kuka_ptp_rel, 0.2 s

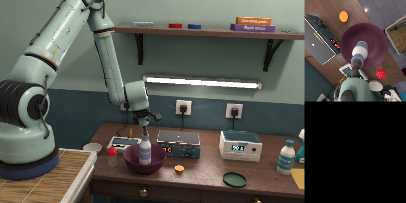R joints 16 42 -17 133 -39 -6 -54, 618 -365 914, 11 -21 -97, -90 40 -18, 0. Camera -381 -483 1415, 94 9 -33, 11 -99 3

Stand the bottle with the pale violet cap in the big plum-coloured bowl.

PTP_REL {A1 -1.14, A2 2.55, A3 -1.14, A4 -0.49, A5 1.14, A6 -2.11, A7 -0.21}
